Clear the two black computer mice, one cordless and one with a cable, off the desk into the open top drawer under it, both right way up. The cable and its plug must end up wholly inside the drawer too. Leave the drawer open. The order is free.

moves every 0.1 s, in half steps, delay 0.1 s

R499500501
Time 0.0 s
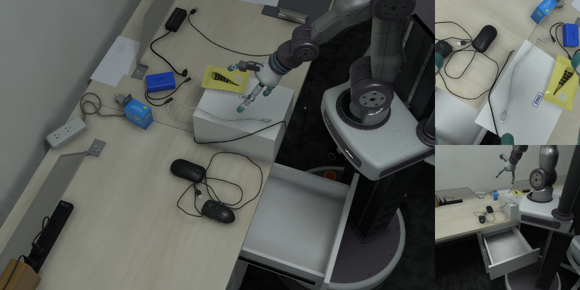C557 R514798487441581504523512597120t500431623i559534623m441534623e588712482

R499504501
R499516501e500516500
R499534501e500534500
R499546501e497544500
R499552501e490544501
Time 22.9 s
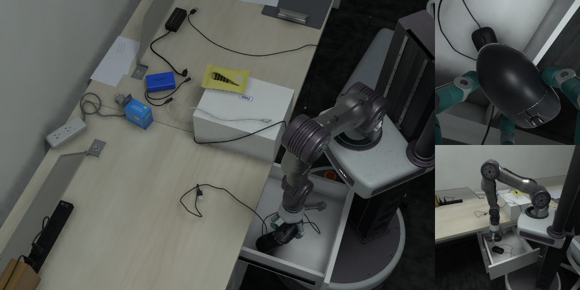C557 R546892432497600497466496406059t500466623i535520623m471517623e546778433

R535578514499462501500t501506499i484490497m511501498
R536586515499464501500t501506499m511501498
R536590515500468500500m511501498
R532590511500474500500m511501498
R525586507500478500500m511501498
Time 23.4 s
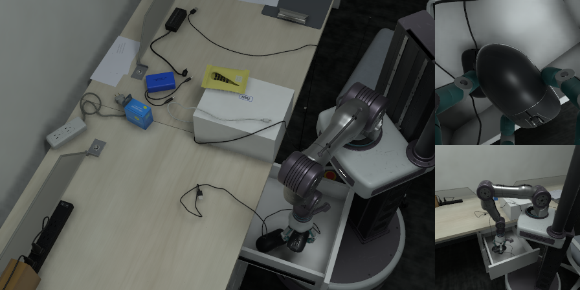C557 R555914435497600496498496400059t500466623i535520623m471517623e545803424

R515576502500484500500i484490497m511501498
R510564499499490501500i484490497m511501498
R504552496i484490497m511501498
R502542496500498500500i484490497m511501498
R500530497500498500500i484490497m511501498
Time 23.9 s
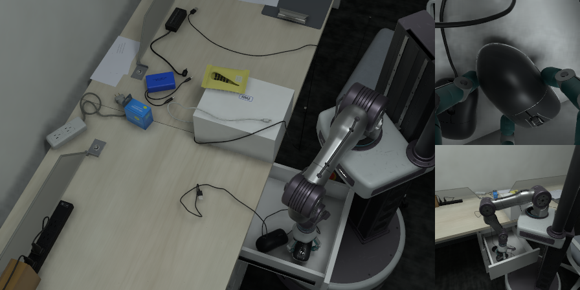C557 R559934435497600496511496401059t500466623i535520623m471517623e549823422

R500520500i484490497m511501498
R500510500i484490497m511501498
Ri484490497m511501498
R500498500i484490497m511501498
Ri484490497m511501498
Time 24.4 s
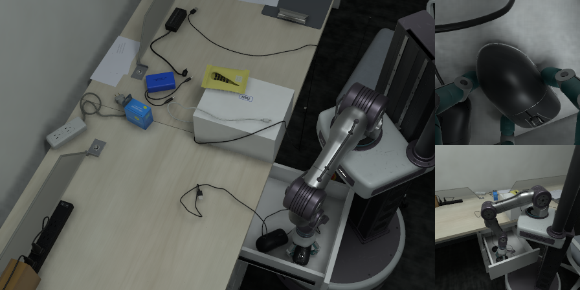C557 R559939435497600496512496401059t500466623i535520623m471517623e550828423

Rt500505499i487492498m508499499
Rt500502500i495497500m504500500
Rt500499500i501500500m499500500
Rt500497500i502501500m497501500
Rt500495500i504502500m496503500
Rt500484500i512507500m486508500
Rt500486500i510506500
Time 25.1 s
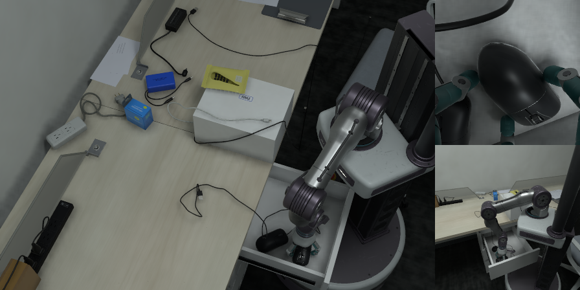C557 R559939434497600496512496401065t500463623i538522623m468518623e550828423

Ri504502500m491505500
Ri498499500
hold
Ri498499499
R499496501
R497478500
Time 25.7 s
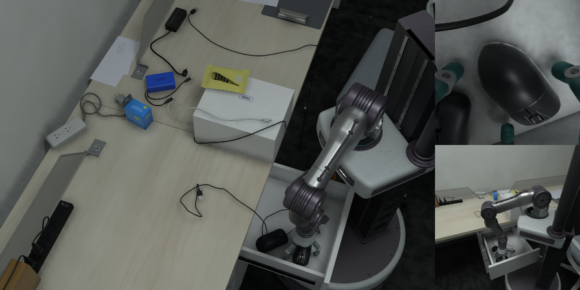C557 R559939434497600496512496401088t500449623i544525624m457525624e550828423

R496458498
R493430496500504500500
R490408493500506500500
R486398491499510501500
R481396491496514501500
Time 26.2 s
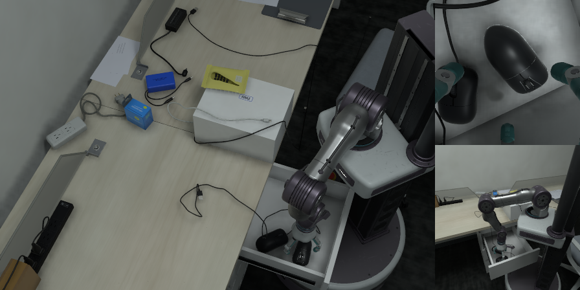C557 R558925433497600496510496401088t500449623i544525623m457525624e549813421

R478394491494520503500
R472396491494524503500
R468402492494528503500
R463408493491534503500
R462418494491536503500
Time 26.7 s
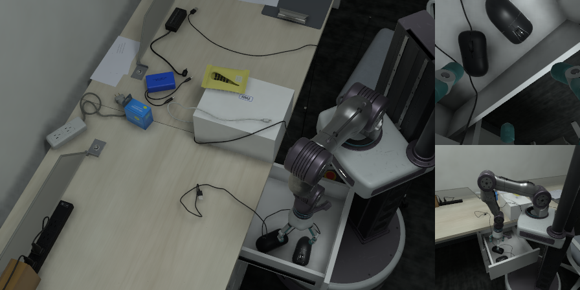C557 R552897430493599492491491401088t500449623i544525623m457525624e548784427

R462430497491536503500t500505500i495497500m503498499
R463442499490536504500t500512500i489494500m510495499
R463450502490536504500i489494500m510494500
R465456503490536504500t500508500i491495500m510494500
R463458504489536502500t500504500m504497500
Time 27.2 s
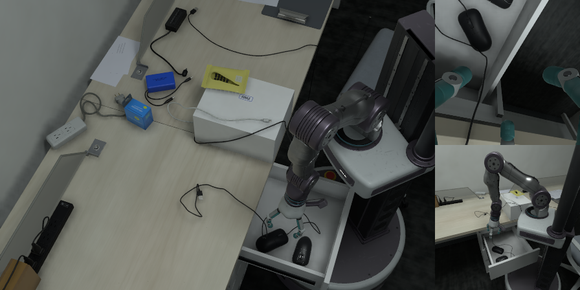C557 R542879429487598486460482410070t500459623i536521623m464521623e551766439

R463464504489536502500t500504500i497498500m504498500
R463468504489534502500t500501500i497499500m503498500
R463470507489534502500t500510498i487492497m514492497
R464472509487536504500t500504499i495497499m505497499
R463474510487536504500t500501500i502501500m498501500
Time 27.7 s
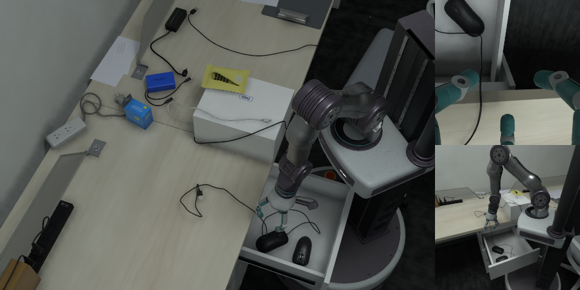C557 R533870429479596482434473430053t500465623i528516623m472516623e552759447

R463478510487534504500
R463480510487534504500t500497501i505503501m495503501
R463480510486534502500
R463480510486534502500
R461482511486534502500
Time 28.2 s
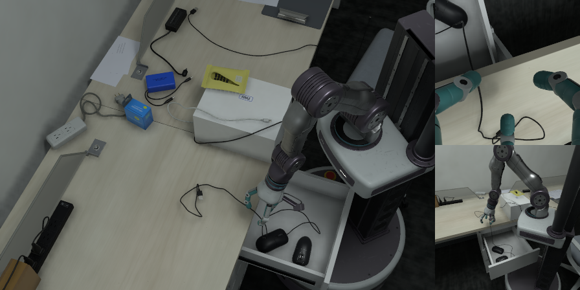C557 R523864431471593479416464459055t500465623i529517623m471517623e552755452

R461484511486534502500
R461486511484534504500
R460488513484534504500
R459488511483534502500
R457488510483532502500
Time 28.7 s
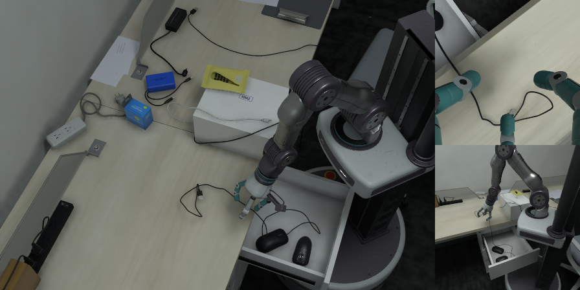C557 R513860433462589477409459492056t500465623i530517623m470517623e550755456

R457488513483532502500
R457490513483532502500
R454492510481532504500
R452492510481532504500
R450492511481532504500
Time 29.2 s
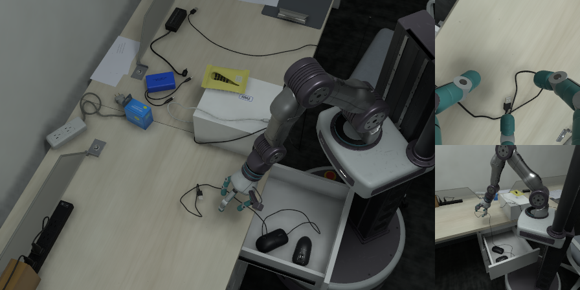C557 R501857434453585476413459526056t500465623i530517623m470517623e547756459

R446494509481532504500
R443496509479532503500
R437498509480530505500
R433502510481528504500
R439508511486522502500
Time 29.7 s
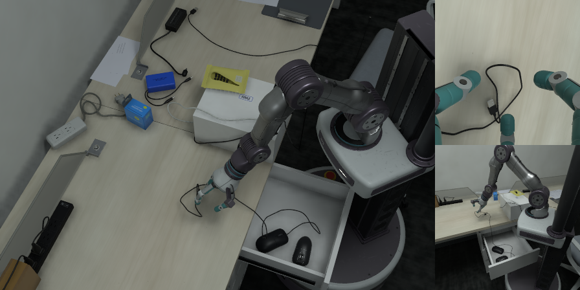C557 R486856436444579476426464557056t500465623i530517623m470517623e542760461

R450510511491514503500
R470506509
R491502505499502501500
hold
hold
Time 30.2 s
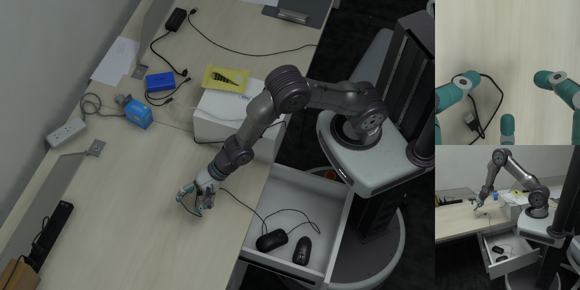C557 R475857437440577478434468568056t500465623i530517623m470517623e537765461

hold
hold
R501512513497506500500t500511500i491495500m509495500
R501528521493512501500t500503500i497498500m503498500
R499540523490514501500t500507498i492495498m508495498
R496544520492512500500t500505500i496498500m504498500
